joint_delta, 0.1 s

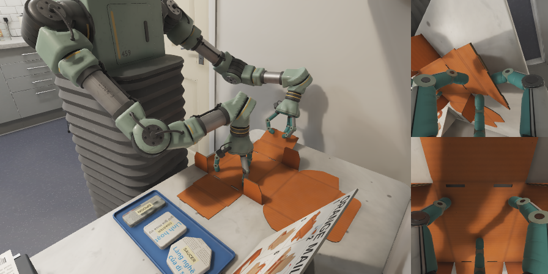R joints 43 -3 -63 79 82 -125 -30, 437 72 17, 0 1 -100, -74 67 1, 114, tips 0 -66 147, 59 32 146, -54 32 146. L joints 35 38 -21 69 110 -122 -54, 493 341 42, -8 -42 -90, 19 88 -43, 43, tips 0 30 133, 25 -15 133, -26 -15 133. Torso joints 396. Base. Camera 721 -561 538, -47 73 -49, 84 54 -1

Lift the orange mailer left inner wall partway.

R492501497494483513491501t500500500i498501501m498501500 L505515475567553484580499t500499499i500500500m500500500 B500500500
